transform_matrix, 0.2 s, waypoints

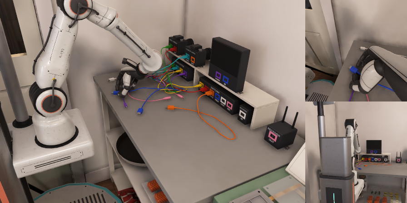R 390 203 859, -49 6 -87, 12 99 0, 18, tips 25 39 155, 24 94 156, 9 62 105, -14 58 92, -31 56 81. Base. Camera 55 -946 1504, 36 78 -51, 91 -42 -1
matrix: -0.866 0.117 -0.487 0.390 0.100 0.993 0.060 0.203 0.491 0.004 -0.871 0.859; gripper: 0.018; thumb: 0.025 0.039 0.155; index: 0.024 0.094 0.156; middle: 0.009 0.062 0.105; ring: -0.014 0.058 0.092; little: -0.031 0.056 0.081
base: 0.000 0.000 0.000

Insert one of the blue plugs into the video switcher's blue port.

matrix: -0.865 0.116 -0.488 0.390 0.099 0.993 0.060 0.203 0.491 0.004 -0.871 0.858; thumb: 0.024 0.038 0.155; middle: 0.009 0.061 0.105; ring: -0.014 0.058 0.094; little: -0.030 0.057 0.082
